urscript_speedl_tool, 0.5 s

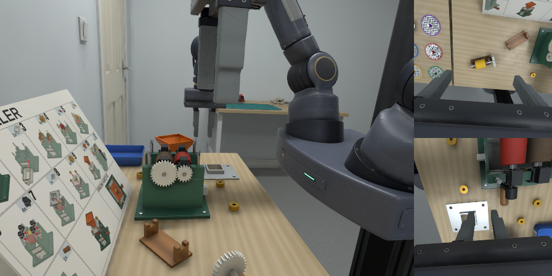R 0 189 730, 0 100 0, -99 0 -14, 28. L 9 20 288, 0 100 0, -15 0 99, 110. Base. Camera 345, 2 27 96, 100 -6 0

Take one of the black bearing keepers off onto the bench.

speedl(in_tool([0.150, 0.108, -0.044, 0.00, 0.00, 0.00]), a=5) # right
rq_move(190) # right
speedl(in_tool([0.000, 0.000, 0.000, 0.00, 0.00, 0.00]), a=5) # left
rq_move(0) # left
set_base([0.000, 0.000, 0.000])
